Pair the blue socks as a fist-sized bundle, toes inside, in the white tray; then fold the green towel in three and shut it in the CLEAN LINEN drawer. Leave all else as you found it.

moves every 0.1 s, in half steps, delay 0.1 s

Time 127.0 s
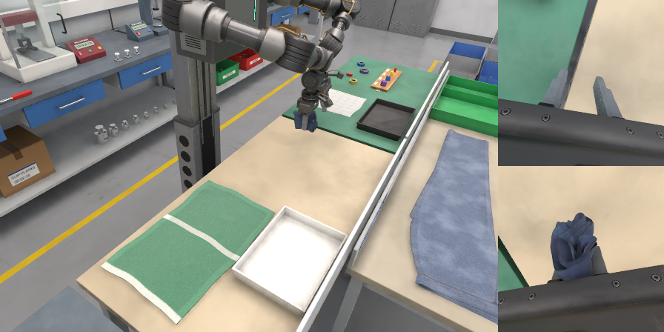C537 R566680547500600500450500413019e537585497 L597680597530594483452500412040e613588651

R490496387
R491496388499502498500
R490496391498502497500
R490498387498502497500
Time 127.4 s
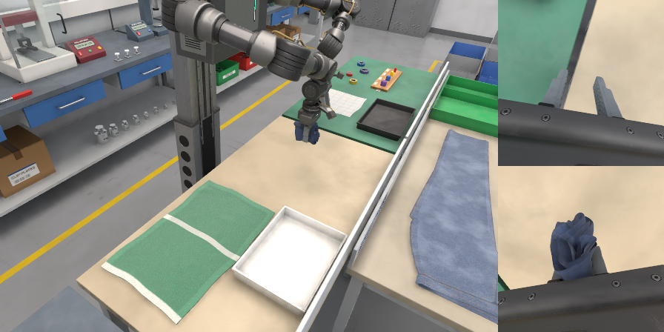C537 R564679524501600500450500413019e529583479 L597680597530594483452500412040e613588651

R490496387498502497500
R490496387498502497500
R491496388498502497500
R492498390498504497500
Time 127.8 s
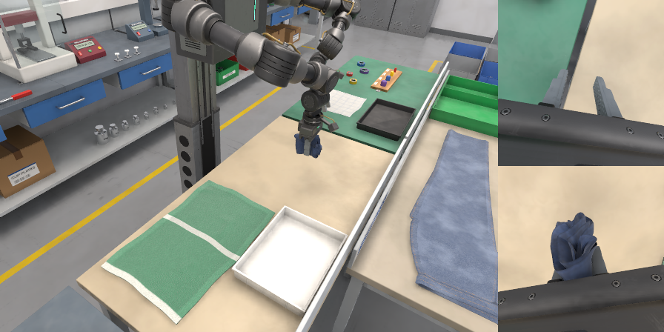C537 R562678501503600498449500414019e519580465 L597680596530594484452500412040e614588651

R491496388497504495500
R491496388
R490496387498502497500
R491498388498502497500
